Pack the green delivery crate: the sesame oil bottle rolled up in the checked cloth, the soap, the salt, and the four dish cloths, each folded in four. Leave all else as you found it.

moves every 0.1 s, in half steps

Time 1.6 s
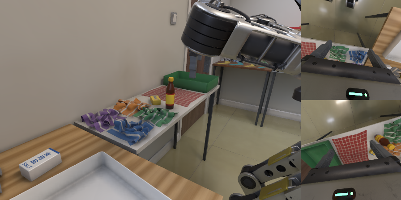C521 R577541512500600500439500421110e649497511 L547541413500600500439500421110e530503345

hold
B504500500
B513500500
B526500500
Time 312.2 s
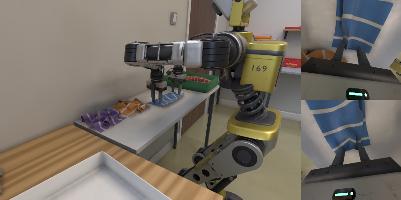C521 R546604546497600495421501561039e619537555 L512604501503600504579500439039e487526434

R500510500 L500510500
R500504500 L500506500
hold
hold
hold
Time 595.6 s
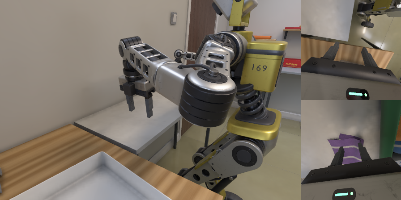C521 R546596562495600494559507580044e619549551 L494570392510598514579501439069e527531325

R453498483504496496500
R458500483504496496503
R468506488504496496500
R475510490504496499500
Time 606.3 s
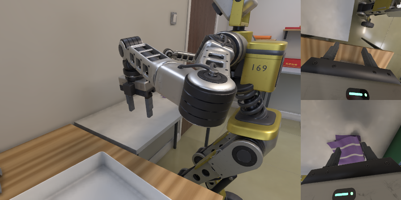C521 R531593550501600507525493597064e602548550 L494570392510598514579501439069e527531325

R533502510509498498497
R532502512509498498500
R532502512509496498500
R526502509507496496500
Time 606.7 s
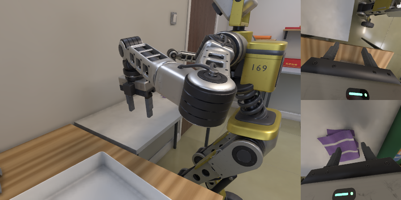C521 R539593553503599514523486596061e609547551 L494570392510598514579501439069e527531325

R519504507506498498500
hold
hold
hold
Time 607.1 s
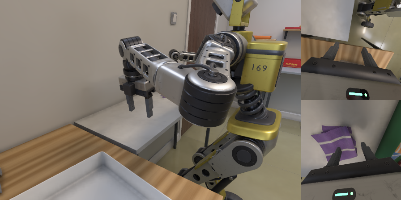C521 R541594554504599517522483596061e611547552 L494570392510598514579501439069e527531325

R501502501500496500497
R504506504499492501492
R505512506497488500500
R505516506497488500497
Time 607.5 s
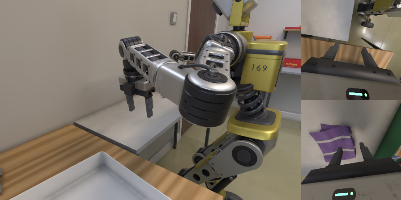C521 R542595554502599516515484598050e612547552 L494570392510598514579501439069e527531325

R504518504500490500500
R503520503500494500500
R501520501
R500518500
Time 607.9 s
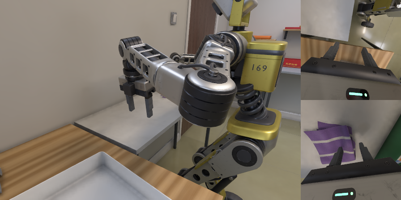C521 R543600555502599516512484598050e613548552 L494570392510598514579501439069e527531325

R500518500
R499518501
R499516501
R500512500
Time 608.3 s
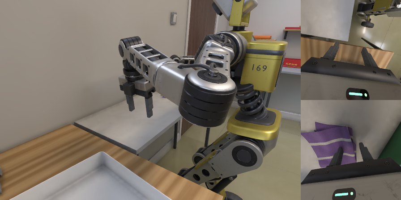C521 R542603555502599516512484598050e613549551 L494570392510598514579501439069e527531325

hold
hold
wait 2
R499500501500500500492
R500502503500500500484
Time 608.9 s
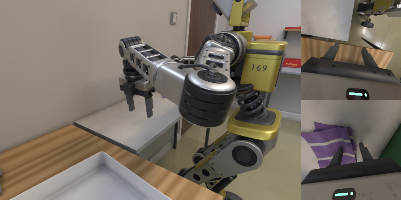C521 R542604555502599516512484598036e613550551 L494570392510598514579501439069e527531325

R501502504
R501502504500500500492
R501502504
R501502504500500500490
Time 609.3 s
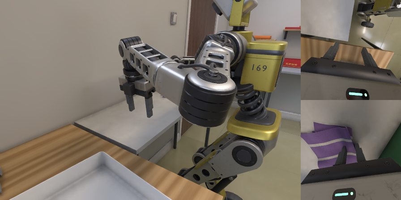C521 R542604556502599516512484598026e614550551 L494570392510598514579501439069e527531325

R501502504500500500490
R500502506500500500492
R500502506500500500492
R501500504500500500495
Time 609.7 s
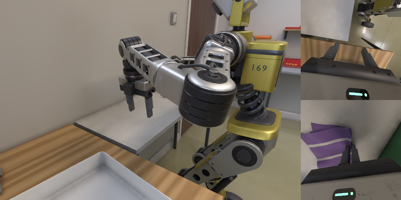C521 R543604557502599516512484598006e614549551 L494570392510598514579501439069e527531325

hold
hold
hold
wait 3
R500496500
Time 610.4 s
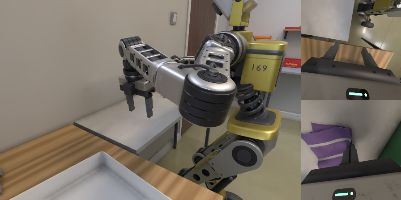C521 R543604557502599516512484598002e614549551 L494570392510598514579501439069e527531325

R500492500497500500500
R500484500
R499480499496500501500
R499478496494500500500
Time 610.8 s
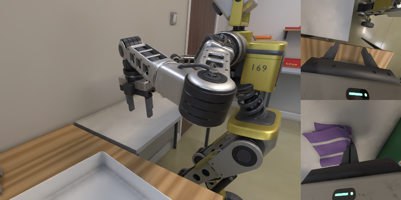C521 R543601557501599514512486598002e614548552 L494570392510598514579501439069e527531325

R500480497494500500500
R500480497496500501500
R500478497496498501500
R497478497494498500500
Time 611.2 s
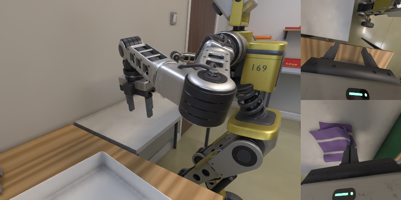C521 R543597557501599510511490599002e614547552 L494570392510598514579501439069e527531325

R497480497494500500500
R500484497
R501488499497500500500
hold
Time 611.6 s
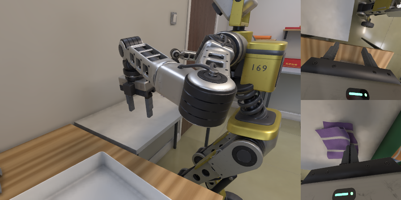C521 R543593556501600507511493599002e614546553 L494570392510598514579501439069e527531325

hold
hold
hold
R500500503499506501500
R501500504499512501500
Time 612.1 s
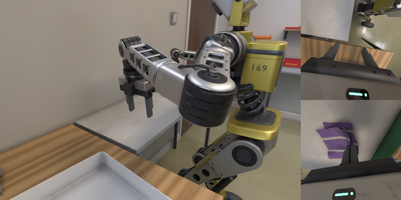C521 R543593556501600506514494599002e614546553 L494570392510598514579501439069e527531325

R502500509496516501500
R504502510493520501500
R502502511493522501500
R502502511494520502500
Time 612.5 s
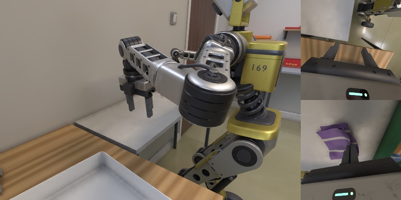C521 R543593558501600502526498596002e614546553 L494570392510598514579501439069e527531325

R502502509494516502500
R502502509494514502500
R502504509494510502500
R502506506494506502500
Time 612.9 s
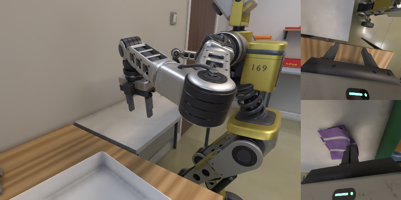C521 R544594560499600497537503593002e615546553 L494570392510598514579501439069e527531325

R502508506493504504500
R502510506493504504500
R501516507494504502500
R501520504494504502500
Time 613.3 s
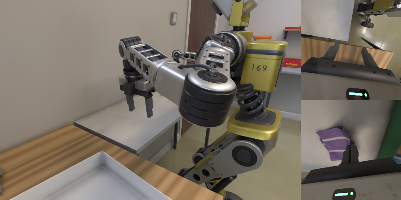C521 R544597562497600493539508592002e617547552 L494570392510598514579501439069e527531325

R501522504493502504500
R501524504493502504500
R501520504
R500516500496500501500
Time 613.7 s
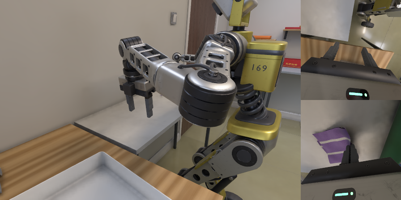C521 R544601562494599489540513591002e617548552 L494570392510598514579501439069e527531325

hold
hold
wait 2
R500500503500500500510
R500500503500500500511
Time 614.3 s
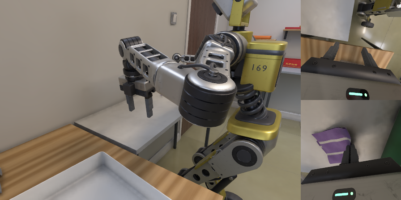C521 R544602562494599487540514591002e617549551 L494570392510598514579501439069e527531325

R501498504
R504498507500498500517
R505498512
R506498513500500500519
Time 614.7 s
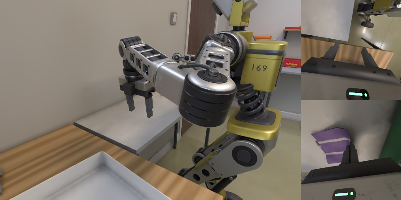C521 R545602564494599487539514591014e617548552 L494570392510598514579501439069e527531325

R506498516503502497500
R507496517506500498504
R506490510506496498500
R505482503507494496503
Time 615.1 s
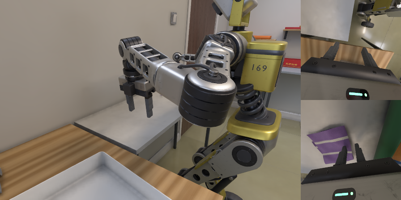C521 R546601567496599490539511591025e618547552 L494570392510598514579501439069e527531325

R503472495509490498500
R503466492509484498503
R503468489506480498500
R502476487504478499500
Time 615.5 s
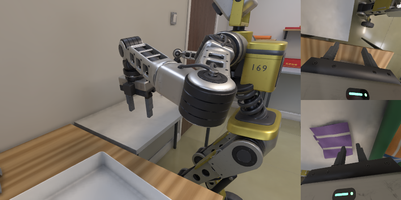C521 R547595566498600496531505595031e618545553 L494570392510598514579501439069e527531325

R501482486504476499500
R502486485503472500504
R502488485501470499500
R504490483501468499500
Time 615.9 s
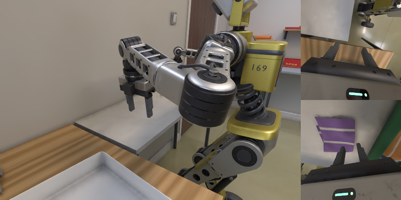C521 R548591562500600498509502600035e619543553 L494570392510598514579501439069e527531325

R502492482501464499500
R504492480501462501503
R504492480501462501500
R504494480500462500500
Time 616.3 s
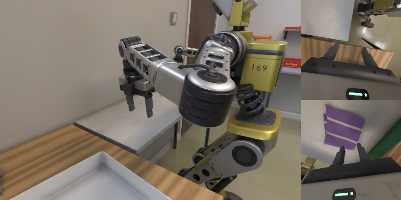C521 R548589558500600500482500598038e620542554 L494570392510598514579501439069e527531325

R501496480501462499500
R502496482501462499504
R502498482500462500500
R502500482500464500500
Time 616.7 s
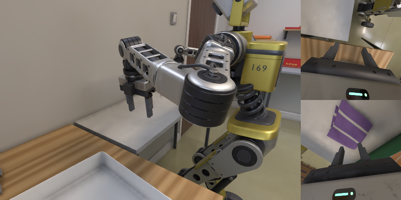C521 R549588554500600500455500589042e620542554 L494570392510598514579501439069e527531325

R502500482500468500500
R502500485500468500500
R502502485500468500500
R502504485500466500503
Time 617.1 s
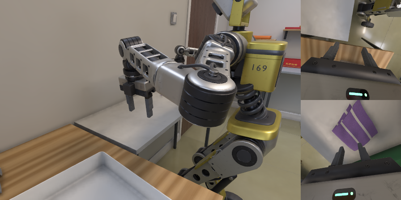C521 R549588551500600500434500576042e621542554 L494570392510598514579501439069e527531325

R502504485500466500500
R502506485499466499500
R502508485499466499500
R501508483500464500500
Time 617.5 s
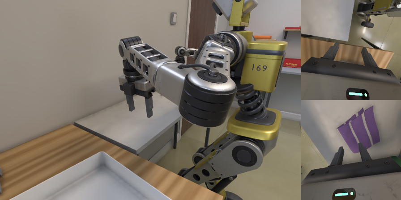C521 R550589547500600500417500556045e621542554 L494570392510598514579501439069e527531325

R502508485500464500500
R502510487500466500500
R501508489500472500500
R500506492500480500500
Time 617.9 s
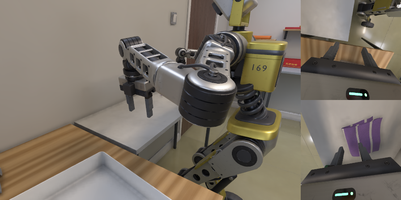C521 R550591544500600500406500534045e621542554 L494570392510598514579501439069e527531325

R500504494499490501500
hold
R501500501500500500500
hold
hold
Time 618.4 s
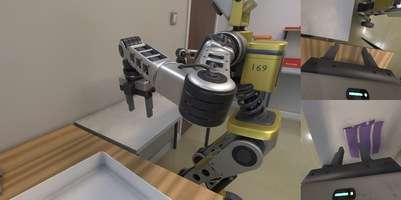C521 R550592544500600500405500530045e622542554 L494570392510598514579501439069e527531325

R500506500
R501512501500502500500
R501520501
R503524503500504500500
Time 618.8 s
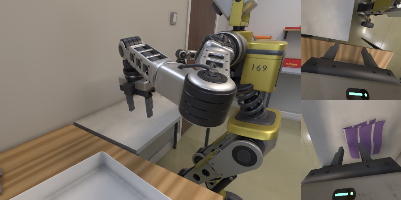C521 R550594544500600500405500531045e622543554 L494570392510598514579501439069e527531325

R503526500
R503524500
R501522501
R500522500
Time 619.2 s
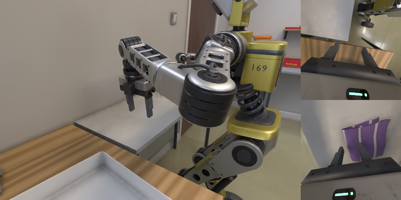C521 R551599544500600500405500532045e623545553 L494570392510598514579501439069e527531325

R500522500
R500522500
R500518500
R500512500
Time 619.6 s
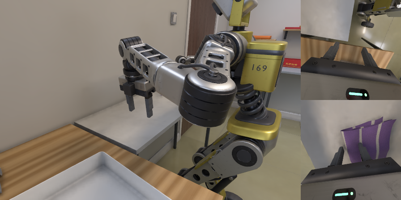C521 R551603544500600500405500532045e623546552 L494570392510598514579501439069e527531325

hold
hold
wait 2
R500502500
R500504500
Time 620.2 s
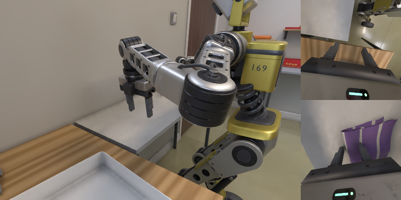C521 R551605544500600500405500532045e623546552 L494570392510598514579501439069e527531325

R500508500
R500508500
R500508500
R500506500
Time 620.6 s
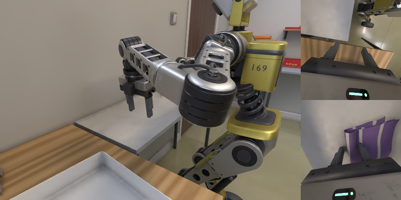C521 R551606544500600500405500532045e623547552 L494570392510598514579501439069e527531325

R501506499501500499495
R504506499
R506506498499500499494
R509506498 L500500500
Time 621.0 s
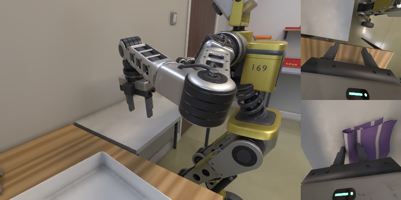C521 R551606544499600500405499532034e623547552 L494570392510598514579501439069e527531325

R509506498499500499491
R509506498500500497500
R509506498500500497496
R510508496
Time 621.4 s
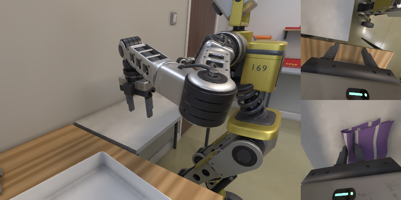C521 R552606544499600501405499532022e624547552 L494570392510598514579501439069e527531325

R510508496499500499493
R509506498
R509506498500500497494
R510508496
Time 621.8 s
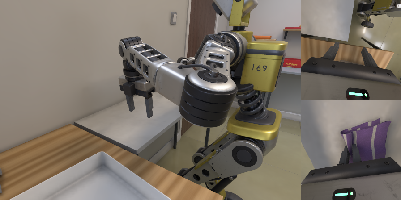C521 R553606543499600501405499532011e625546552 L494570392510598514579501439069e527531325

R509508498500500497496
R509508498
R509508498499500499500
R511506498
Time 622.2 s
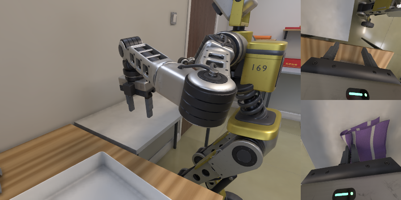C521 R554606543499600501405499532005e626546552 L494570392510598514579501439069e527531325

hold
R504508499
hold
R504508499
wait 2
R504508499500500497497
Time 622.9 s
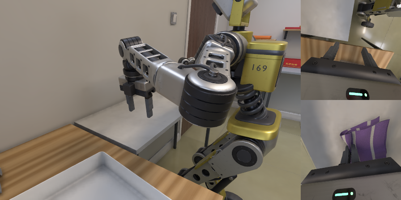C521 R555606543499600501405499532005e627546552 L494570392510598514579501439069e527531325

hold
hold
R503508500499500499500
hold
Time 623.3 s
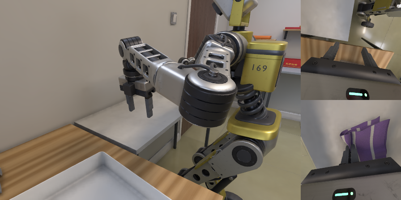C521 R555606543500600501405499532003e627546552 L494570392510598514579501439069e527531325

hold
R500498500500500500500
R500494500
R497486500501500504500
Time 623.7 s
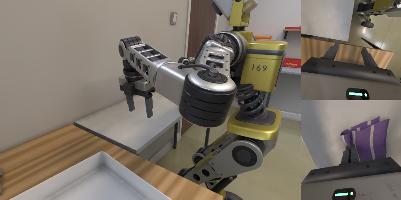C521 R555606543499600501405499532003e627546552 L494570392510598514579501439069e527531325

R496476501502500506500
R494470505502502506500
R494468505501502507500
R493466504501502507500
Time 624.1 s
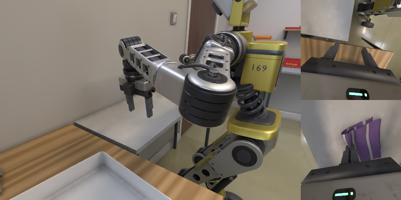C521 R554600544495600502406494533003e628544553 L494570392510598514579501439069e527531325

R491464505502502506500
R491464505502502506500
R491462508502502509500
R490458509502504509500
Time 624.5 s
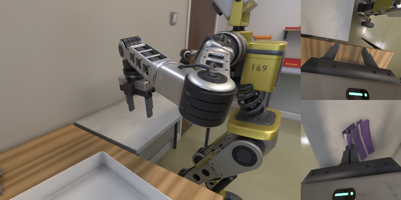C521 R552592545490599504407489534003e629541553 L494570392510598514579501439069e527531325

R488456511502506509500
R487456512504506507500
R488456513504506507500
R488454513504508507500
